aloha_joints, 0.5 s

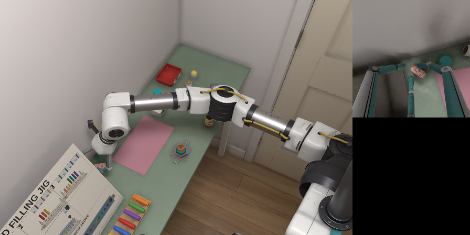R joints 94 2 -79 50 -106 72 -5, 766 164 52, 34 23 -91, -54 -74 -39, 38, tips 0 -26 200, 22 13 199, -22 13 199. Torso joints 250. Base. Camera 164 471 1161, 35 -48 -81, -81 -59 0
[1.632, 0.035, -1.378, 0.869, -1.851, 1.254, -0.083, 0.22, 0.000, -0.026, 0.200, 0.022, 0.013, 0.199, -0.022, 0.013, 0.199, 0.250, 0.000, 0.000, 0.000]

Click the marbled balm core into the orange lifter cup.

[1.606, -0.001, -1.389, 0.800, -1.859, 1.230, -0.116, 0.22, 0.000, -0.025, 0.199, 0.022, 0.013, 0.199, -0.022, 0.013, 0.199, 0.250, 0.000, 0.000, 0.000]
